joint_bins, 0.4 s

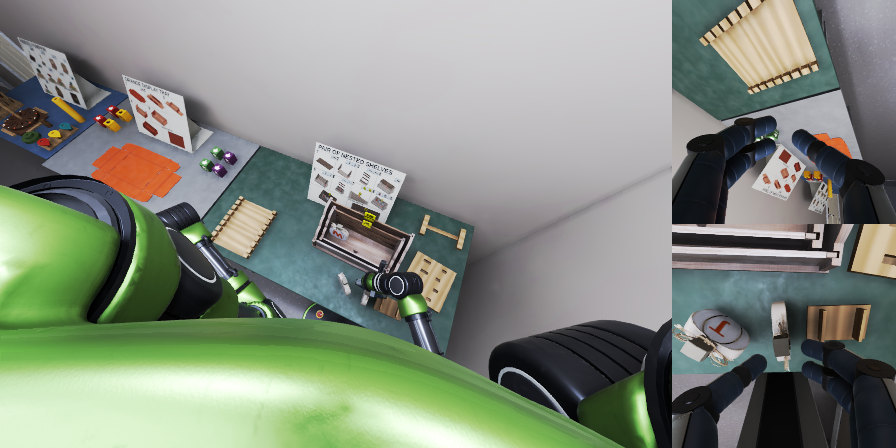R joints -24 -32 119 35 -68 114, 248 -85 160, -1 -2 -100, -14 -99 2, 32, tips 0 -25 145, 12 24 146, -12 24 147. L joints 55 -12 126 -29 -80 -92, 301 573 318, 46 30 -84, -68 73 -11, 14, tips 0 16 145, 12 -16 147, -12 -15 147. Torso joints 838. Base. Camera 90 14 1021, 41 9 -91, 21 -98 0

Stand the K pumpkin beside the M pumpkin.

127 131 110 132 141 117 63 128 128 128 128 128 128 128 128 128 128 128 128 128 128 128 29 128 128 128 128 128 128 128 128 128 128 128 128 128
